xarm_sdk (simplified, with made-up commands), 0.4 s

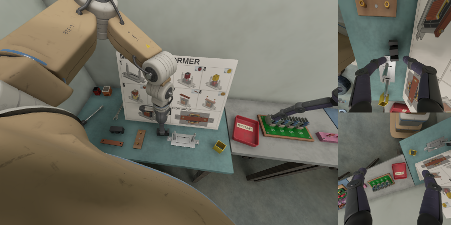R 378 -165 1227, 0 0 -100, 0 100 0, 126, tips 0 -74 146, 0 74 147. L 301 224 980, 0 0 -100, 86 51 0, 38, tips 0 27 146, 0 -27 146. Base. Head 34 55. Camera 77 41 1497, 48 32 -82, 55 -83 0
right.set_servo_cartesian([378.2, -164.7, 1227.2, -179.9, -0.1, 180.0])
right.set_gripper_position(850)
right.move_thumb(0.0, -74.4, 146.1)
right.move_index(0.0, 73.6, 146.7)
left.set_servo_cartesian([300.8, 223.5, 980.1, -179.9, 0.3, 120.5])
left.set_gripper_position(253)
left.move_thumb(0.0, 27.4, 146.3)
left.move_index(0.0, -26.8, 146.5)
base.move(0.0, 0.0, 0.0)
head.move(33.6, 54.7)

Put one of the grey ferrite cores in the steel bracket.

right.set_servo_cartesian([378.4, -164.9, 1227.1, -179.9, -0.1, 180.0])
left.set_servo_cartesian([299.8, 224.3, 973.1, -179.8, 0.2, 123.5])
left.set_gripper_position(254)
left.move_index(0.0, -27.1, 146.8)
base.move(0.2, -0.1, 0.0)
